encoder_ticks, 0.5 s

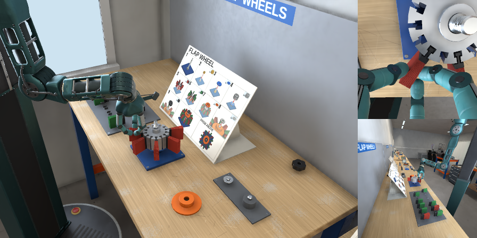R joints -12 -1 102 44 -102 93, 344 141 89, -1 6 -100, 30 -95 -6, 13, tips 0 -22 153, 9 5 151, -10 6 151. Torso joints 831. Base. Camera 833 -650 765, -31 77 -56, 93 37 0
1913,2039,3210,2554,889,3111,13,0,-22,153,9,5,151,-10,6,151,831,0,0,2048

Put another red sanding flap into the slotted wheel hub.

1889,2036,3264,2560,862,3158,38,0,-33,152,25,15,152,-23,13,152,832,0,0,2048
